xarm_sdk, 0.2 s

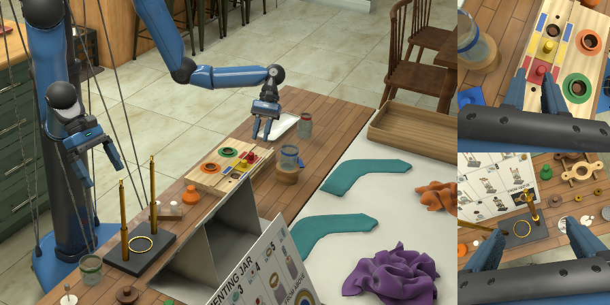R 404 -395 275, 60 -8 -80, -13 -99 0, 94. L 545 251 111, 11 -61 -78, -98 -18 0, 27. Base. Camera 1251 -1352 1133, -39 75 -53, 88 48 4
right.set_servo_cartesian([403.9, -394.8, 275.4, 179.7, -37.2, -7.5])
right.set_gripper_position(850)
left.set_servo_cartesian([544.6, 250.7, 111.3, -179.8, -38.3, -80.0])
left.set_gripper_position(241)
base.move(0.0, 0.0, 0.0)

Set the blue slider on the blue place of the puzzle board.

right.set_servo_cartesian([404.0, -395.0, 275.3, 179.7, -37.2, -7.5])
left.set_servo_cartesian([551.5, 258.2, 113.2, -179.8, -38.5, -70.4])
left.set_gripper_position(323)
base.move(0.1, 0.0, 0.0)
